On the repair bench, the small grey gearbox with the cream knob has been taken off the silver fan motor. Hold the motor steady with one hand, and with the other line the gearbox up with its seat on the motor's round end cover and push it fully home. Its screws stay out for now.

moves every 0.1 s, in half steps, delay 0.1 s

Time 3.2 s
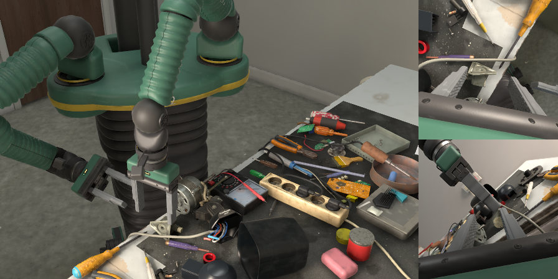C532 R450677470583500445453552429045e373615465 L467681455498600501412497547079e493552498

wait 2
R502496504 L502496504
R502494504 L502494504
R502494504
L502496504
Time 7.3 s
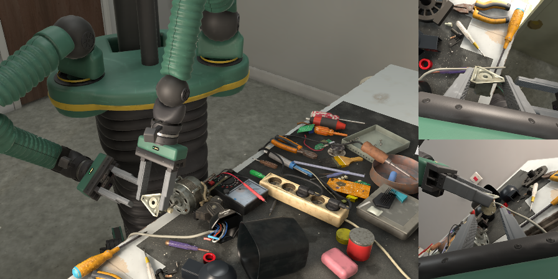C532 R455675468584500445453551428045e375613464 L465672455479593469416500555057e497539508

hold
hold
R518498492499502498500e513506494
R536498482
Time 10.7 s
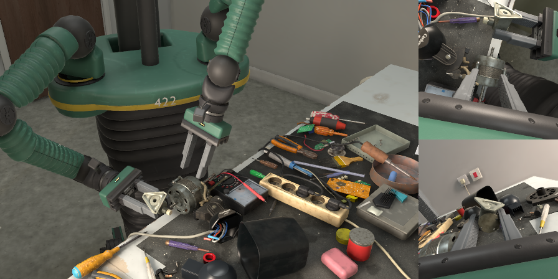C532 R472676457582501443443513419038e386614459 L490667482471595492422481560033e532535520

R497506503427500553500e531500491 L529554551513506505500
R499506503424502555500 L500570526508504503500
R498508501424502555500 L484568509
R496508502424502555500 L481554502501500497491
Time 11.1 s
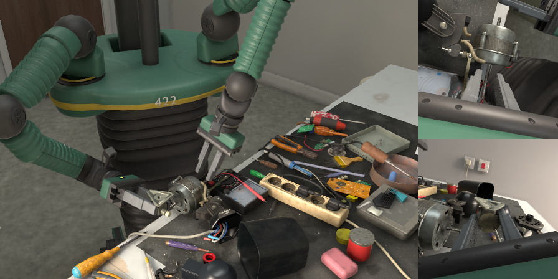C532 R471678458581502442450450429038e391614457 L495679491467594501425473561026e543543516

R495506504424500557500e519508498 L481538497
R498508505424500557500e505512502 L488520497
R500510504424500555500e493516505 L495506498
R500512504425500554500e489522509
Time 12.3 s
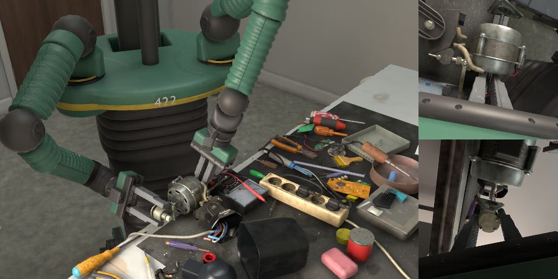C532 R471685460578501438529411535038e399623458 L492687490468595502425474561008e538549506

hold
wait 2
R502496504
R503496507
R507496510
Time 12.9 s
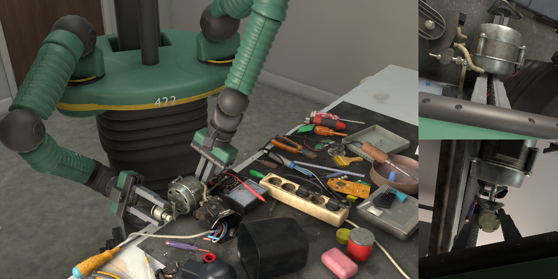C532 R472685460578501438529411535038e399623458 L492687490468595502425474560008e538549506

R509496511
R509498511
R507498510
hold
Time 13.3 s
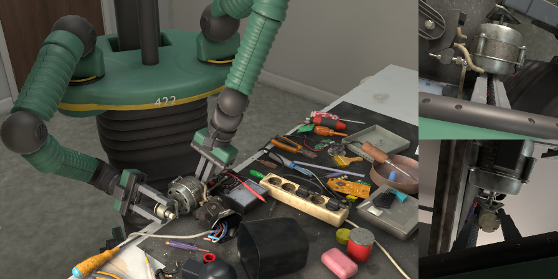C532 R473685462578501438529411535038e400624458 L492687490468595502425474560008e538549506

hold
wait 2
R503496507499500498500
R508496514
R512498517
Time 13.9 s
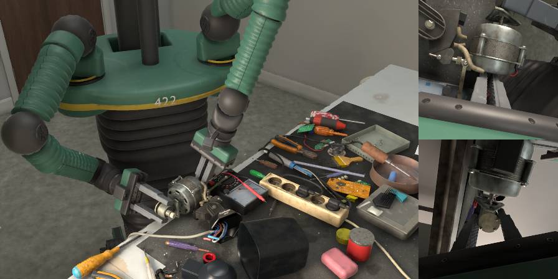C532 R474685463578501438529411535038e400625458 L492687490468595502425474560008e538549506

R512498517
R511498515 L498498501
R510496513 L497498499
R507496510 L497498497
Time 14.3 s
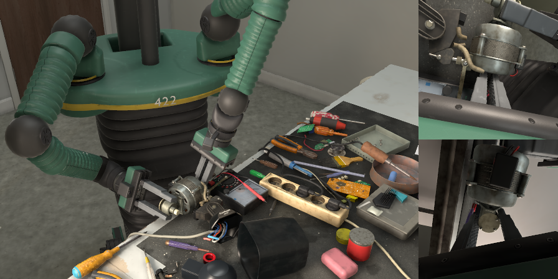C532 R476685466578500438528411535038e402627459 L492687490468595502425474560008e538549506

R507498510 L493498494
R510498513 L492498492
R512498519 L489498490
R516498521 L487498486
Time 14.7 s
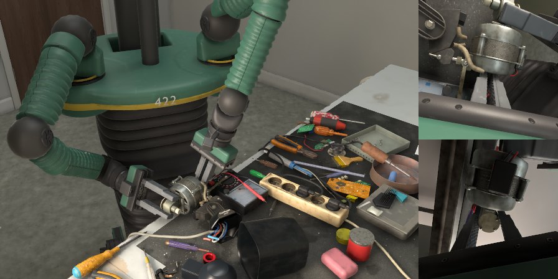C532 R477685466577500437529411535038e402629460 L492687490469595502425474560008e537549506

R518498523 L487498484
R520498526 L484498483
R521498528 L483498481
hold
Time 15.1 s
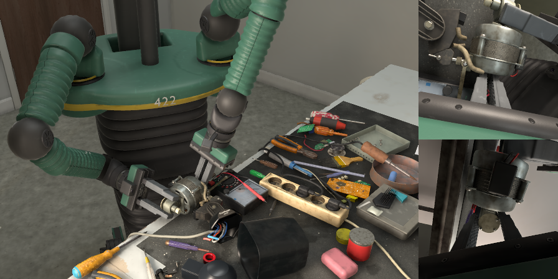C532 R477685466577500436530411535038e402629460 L492687490470595504425474560008e537549506

R522498530 L482498479
hold
hold
R519498524 L487498484
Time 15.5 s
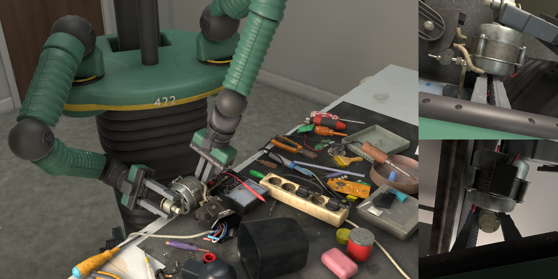C532 R477685466576500435530412536037e402630460 L492687490470595504425474560008e536549506

R515498520 L488498488
R510498513 L492498492
R503498507 L496498495
R502498504 L497498497
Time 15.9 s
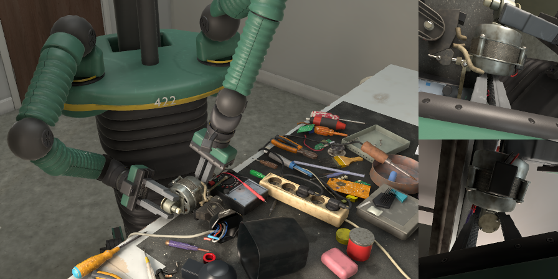C532 R477685466577500436530411536037e402629460 L492687490470595504425474560008e536549506

R499498503 L497498499
R498498501
hold
L500498500
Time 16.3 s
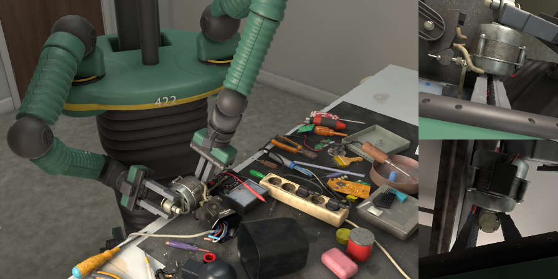C532 R477685466578500437529411536037e402628460 L492687490469595503424474560008e536549506

hold
hold
R498496501502500499510 L500498500496500502514
R498496501502500499508
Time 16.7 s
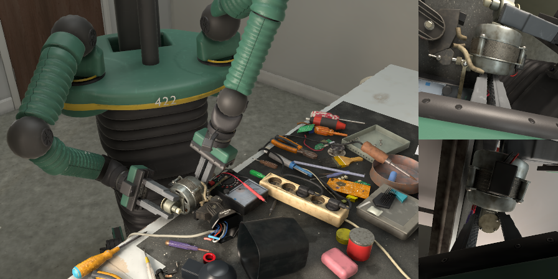C532 R477685466578500437529411536037e402628460 L492687490469595503424474560008e537549506

hold
R499498503
R497496499501498497511 L501488502
R495494493 L508472503
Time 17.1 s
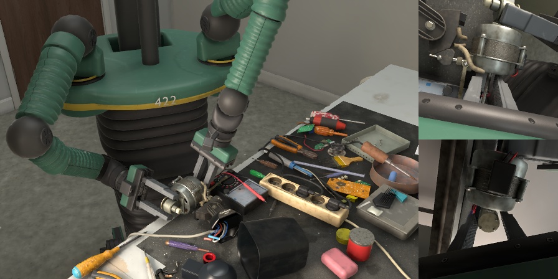C532 R477685466578501437529411535047e402628460 L492687490469595502425474560022e537549506

R486490497500500500500 L516452506498500501506
R472490510 L523438508
R453486516e457494506 L527428508501500502509
R434480513e422486512 L529426507e532464578
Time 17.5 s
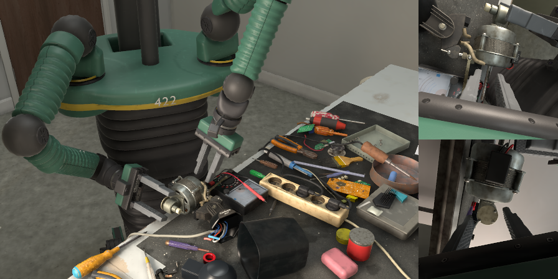C532 R474683466578501438528411535056e400626459 L495678490468595501425475560028e541543514

R425472504e403470518 L524436505500500500504e520474567
R427466492e409454516 L517452504e510482548
R437466486e439450509 L508470503
R455474487e463460505 L503486501
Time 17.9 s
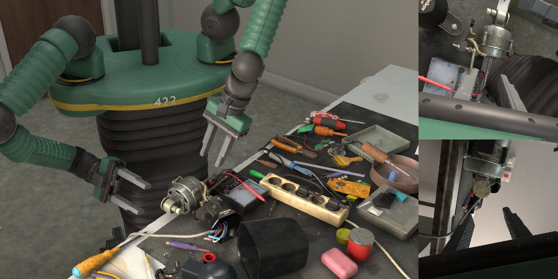C532 R458678466578501437529411534056e383621462 L500665491469595501424475561040e545536528

R474484491e472474506
hold
R498496501
hold
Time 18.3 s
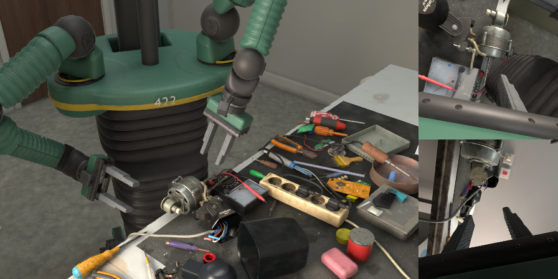C532 R453675465578501438529411535056e376615463 L500664491468595501425474560040e545536530

R501496502
hold
hold
hold
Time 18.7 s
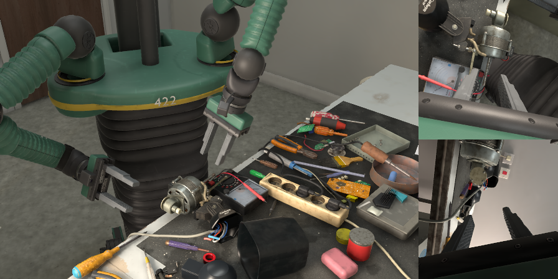C532 R453675465578501438528411535056e376615463 L500664491468595501425474560040e545536530

hold
hold
